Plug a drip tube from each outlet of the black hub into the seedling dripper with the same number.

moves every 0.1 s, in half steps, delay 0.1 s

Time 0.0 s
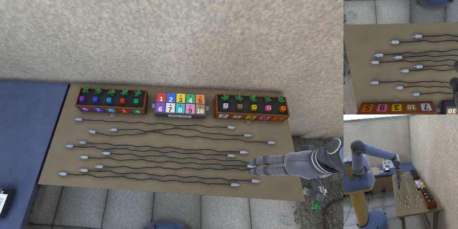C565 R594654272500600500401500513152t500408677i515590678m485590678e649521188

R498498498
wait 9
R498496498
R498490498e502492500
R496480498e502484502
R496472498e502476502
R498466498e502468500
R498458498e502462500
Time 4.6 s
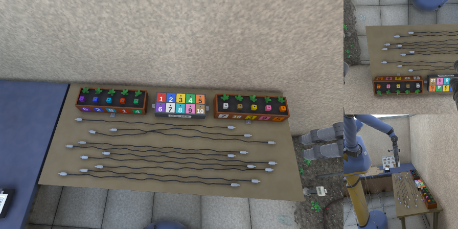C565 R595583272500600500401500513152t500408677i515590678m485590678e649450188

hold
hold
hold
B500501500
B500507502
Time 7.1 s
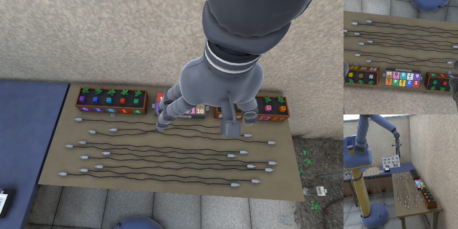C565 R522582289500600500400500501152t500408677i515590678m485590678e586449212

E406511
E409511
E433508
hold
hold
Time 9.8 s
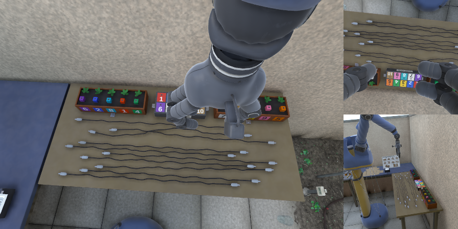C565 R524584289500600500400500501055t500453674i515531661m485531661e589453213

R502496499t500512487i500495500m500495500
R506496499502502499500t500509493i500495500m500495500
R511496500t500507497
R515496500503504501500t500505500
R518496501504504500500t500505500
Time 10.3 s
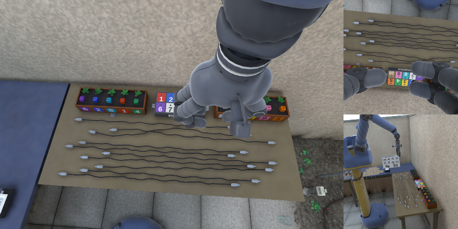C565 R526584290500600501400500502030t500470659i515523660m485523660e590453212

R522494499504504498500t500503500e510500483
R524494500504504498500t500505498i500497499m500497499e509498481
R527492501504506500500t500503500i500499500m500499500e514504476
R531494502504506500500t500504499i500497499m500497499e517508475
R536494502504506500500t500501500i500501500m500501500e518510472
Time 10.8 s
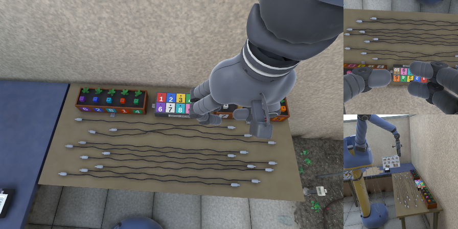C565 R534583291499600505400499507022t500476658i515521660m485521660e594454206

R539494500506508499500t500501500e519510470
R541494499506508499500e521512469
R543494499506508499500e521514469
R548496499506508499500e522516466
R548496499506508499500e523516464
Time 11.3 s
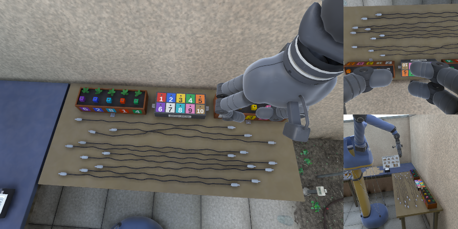C565 R546582292499599510401498514022t500477658i515521660m485521660e600457197

R549498498506508499500e525520463
R553500496506510499500e525522463
R554502494506510499500e526524460
R553504492506508499500e526526460
R555506491506508499500e527528457
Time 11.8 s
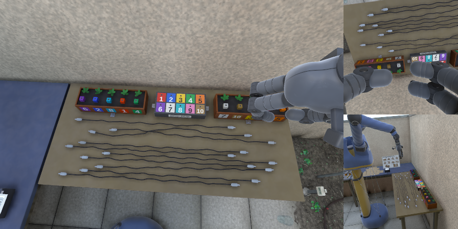C565 R561582292499599516403496522022t500477658i515521660m485521660e607463186

R555508491506510499500e528532459
R554512489506510499500e528534459
R553514487506510499500
R553516486504510500500
R553520486504508500500
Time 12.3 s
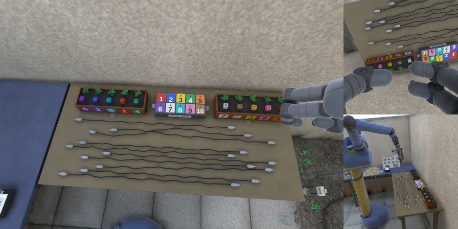C565 R577586290500598522405493530022t500477658i515521660m485521660e614472174

R550524485504508500500
R546526486504508500500
R544530485504508500500
R541532484503508501500e525552472
R538534481502506499500e524554474
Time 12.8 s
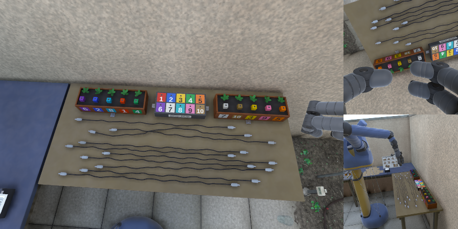C565 R591594286499597525408490537022t500477658i515521660m485521660e621484164

R534538483502506499500e521552478
R530540484e520552480
R527540486500504500500e519552483
R523542488500504500500e518552486
R519544487e518558490
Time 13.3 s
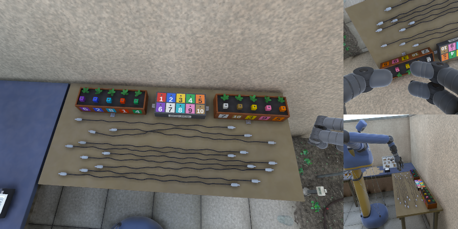C565 R601605283499596526410488541022t500477658i515521660m485521660e627498158

R515546489500502500500e516560493
R511546491e514556496
R508546494500500500500e513554499
R505548496497498499500e513556505
R500548496e510552509
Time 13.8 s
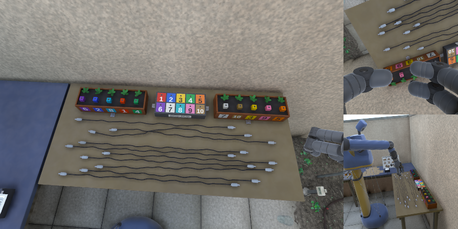C565 R605619281499596526410487542022t500477658i515521660m485521660e631514156

R497548499497498499500e511550504
R492546501e510552507
R491544504499496498500e506548515
R489544505497494499500e506548519
R485544506497494499500e505548522
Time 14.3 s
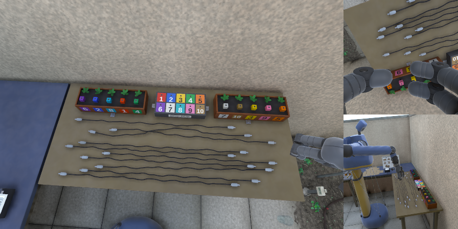C565 R604633282498597524409488539022t500477658i515521660m485521660e634528159

R484542507499494498500e503538521
R482540508498494496500e502538525
R481536511497494497500e503538527
R481534513498494496500e502534530
R481534511498492496500e500532530
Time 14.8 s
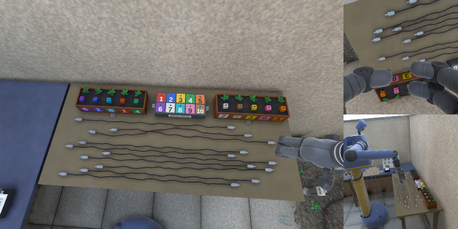C565 R600644286498598522406491534022t500477658i515521660m485521660e635540166

R480530513498492496500
R478528514498492496500
R480526513498492496500
R480524513498492496500
R480522515498492495500
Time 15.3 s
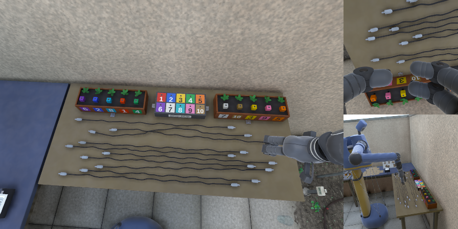C565 R595653290500598520404494527022t500477658i515521660m485521660e635548174

R480518515498492495500e497516534
R480516515498490495500e497502534
R480516515499490494500e496504535
R479518518499490494500e496510535
R481514517498490495500e497508532
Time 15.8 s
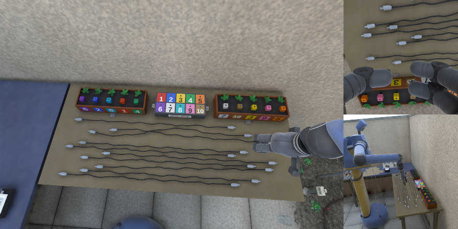C565 R591658294503598518402499519022t500477658i515521660m485521660e634553182

R484510514498492495500
R488508512500494496500
R487506510500494496500
R489504509498494496500e495500524
R489504509498494496500
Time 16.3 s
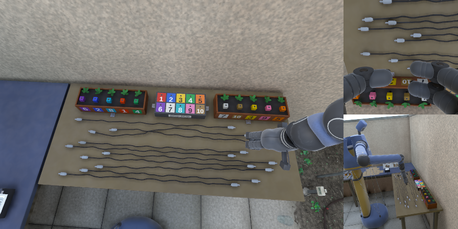C565 R588662298505598517401503512022t500477658i515521660m485521660e632555190

R490502511500494496500
R491502508500496496500
R492500506500496496500
R493500505
R493500505499496498500e499494512
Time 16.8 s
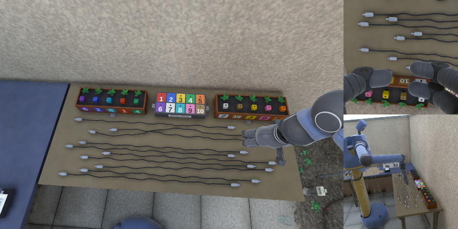C565 R586663301508598517401507507022t500477658i515521660m485521660e631556195

R493500503499496498500
R495498502501498497500
hold
R497498499499500498500
hold
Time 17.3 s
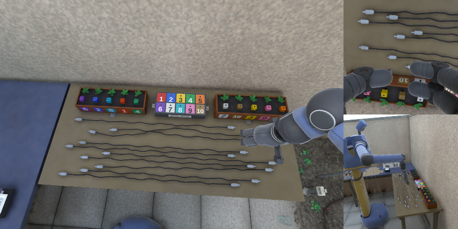C565 R585663302509598517401508505022t500477658i515521660m485521660e631555197

hold
hold
R494508511498500501500
R489522529496500502500
R486538548493500503500
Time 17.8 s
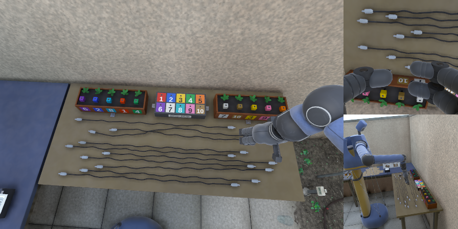C565 R584665304509598516400508505022t500477658i515521660m485521660e630556199

R485550561490500502500
R489564570487500501500
R498574575486500502500
R509582575487500499500
R515580568491500495500e446538587
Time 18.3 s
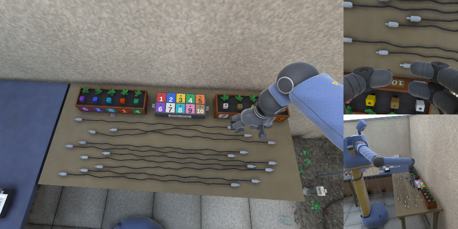C565 R583682323506600504400506504022t500477658i515521660m485521660e620566222

R513568555496500495500
R512550543
R507528521501500497500
R502506505
hold
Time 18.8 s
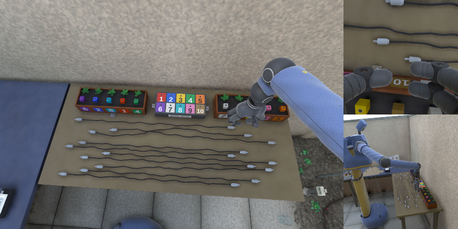C565 R586697335508600499400508504022t500477658i515521660m485521660e610574239

hold
hold
hold
R496522500
R495548502
R493568505499502498500
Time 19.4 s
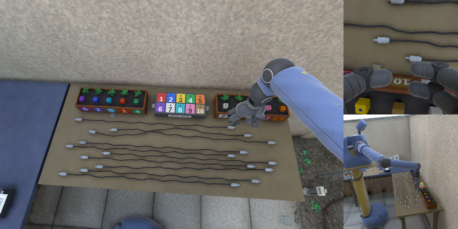C565 R586699335508600500400508504022t500477658i515521660m485521660e609575239

R493576505
R495568502
R496554500
R497538497
R498530496
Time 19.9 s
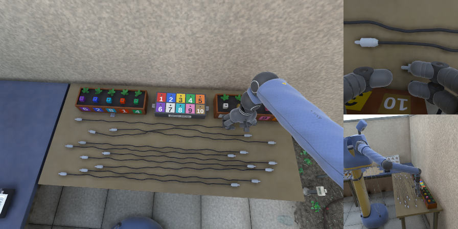C565 R585718337509600499401509505022t500477658i515521660m485521660e603585243

R498520496502500499500e493508505
R498514496
R498504490
R498500481
R498498470
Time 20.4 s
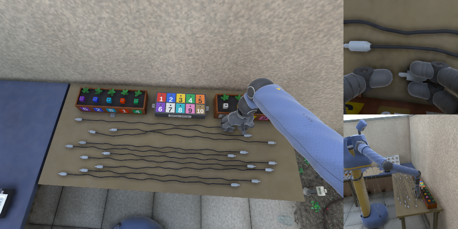C565 R585723336509600500401509505021t500477658i515521660m485521659e602587244

R497498464
R496498467m500501501
R498498477
R497498493
R499496507
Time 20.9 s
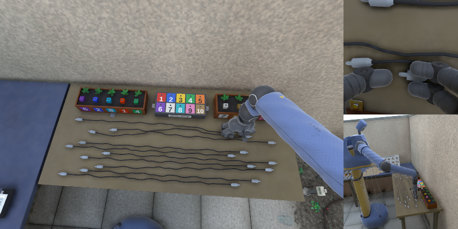C565 R585723329509600500401509505022t500477658i515521660m485521660e606586238

R499480507m500501501
R497462503500504500500i500501501
R497458499503524501500
R498464496503546501500m500500499
R499474498503562501500e502496499
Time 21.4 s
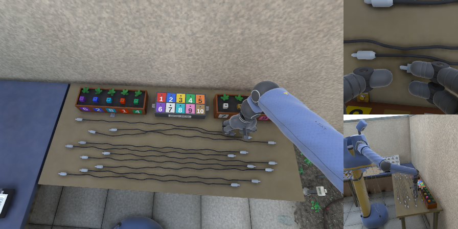C565 R585717330508600500401508513022t500477658i515522660m485522661e607584237

R500480500503570503500i500500499
R499482498503570503500
R499482498503572503500
R497484499503572503500
R499484498503570503500
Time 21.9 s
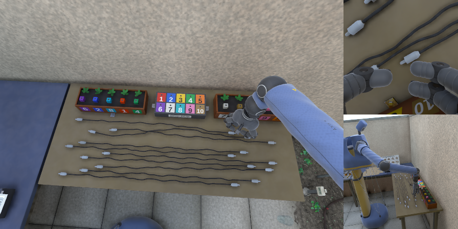C565 R585712330505600498429505570022t500477658i515522660m485522660e609585235

R498482496503570503500
R497482497505570502500
R492484497503560503500e505500491
R488488497503546503500
R491490500503526501500
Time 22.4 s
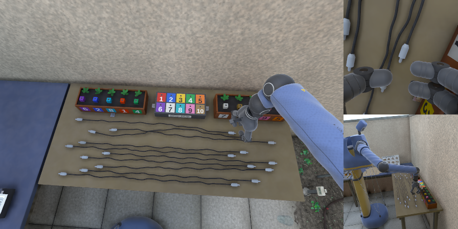C565 R584708329501600499485501599022t500477658i515522660m485522660e610586232

hold
hold
R497498499
hold
hold
R483516496496502500500
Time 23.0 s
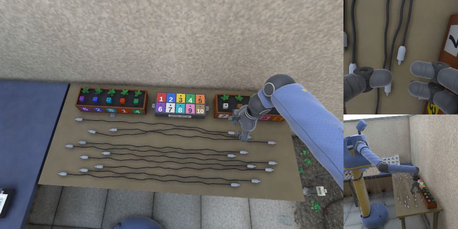C565 R583708330500600500496500600022t500477658i515522660m485522660e611586231

R468536497494504501500
R462548497493504499500
R468552497493504499500
R478546494
R489534496
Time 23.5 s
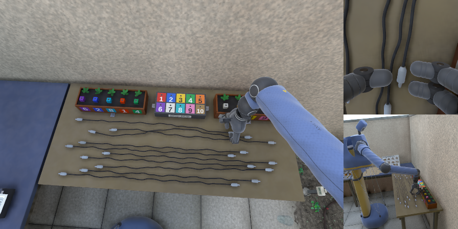C565 R576719329500600495500505600021t500477658i515522660m485520659e604592237

R496526500
R498516501
R497506499
R497500499m500501501
hold
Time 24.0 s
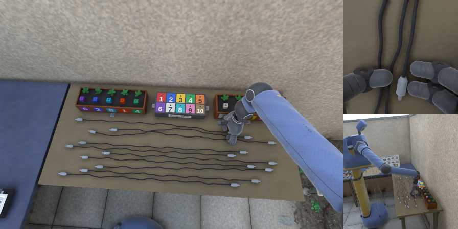C565 R576724329500600495500505600022t500477658i515522660m485521660e602596238

hold
Rt500504501i500496501m500495500
hold
Rt500500501i500495500m500495500
Rt500498501i500495500m500495500
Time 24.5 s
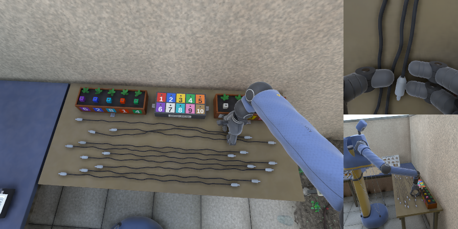C565 R575724329500600494500506600016t500480658i515519660m485517660e602596238

Ri500495500m500496500
Rt500503499i500498499m500498499
Rt500502501i500497500m500499500
Rt500505501m500499500
Rt500501501
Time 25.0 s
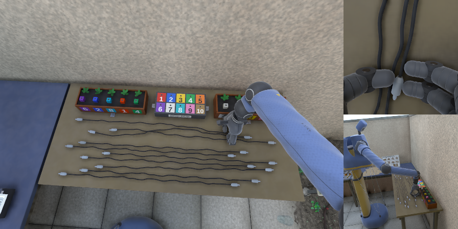C565 R575724329500600494499506600010t500481658i515513660m485513660e602596238

Rt500505498i500496498m500495498
Rt500501499i500498499m500499499
Rt500506498i500495498m500495498
Rt500510495i500492496m500493496
Rm500492496
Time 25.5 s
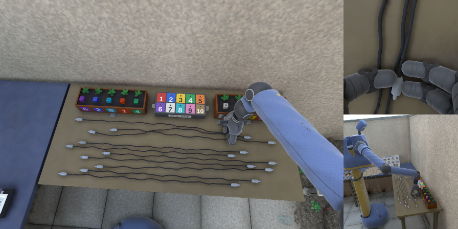C565 R575724329500600494499506600005t500483657i515510659m485511659e602596238

Rt500509496i500494497m500493497
Rt500507497i500497499m500494498
Rt500506498i500499500m500495499
Rt500504498m500496499
Rt500504499i500500501m500497500
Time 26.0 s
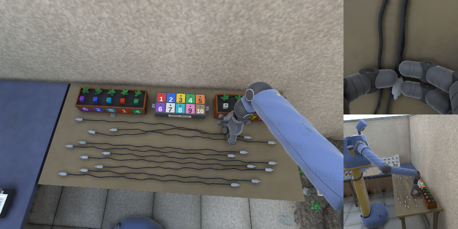C565 R575724329500600494500506600002t500484658i515507658m485511659e602596238

R499494498t500507497i500497499m500494498
R499482498t500512494i500493496m500490496
R499468498t500514492i500491495m500489494
R499452498t500510494i500494497m500491496
R491434495501502502500t500507496i500497499m500492497
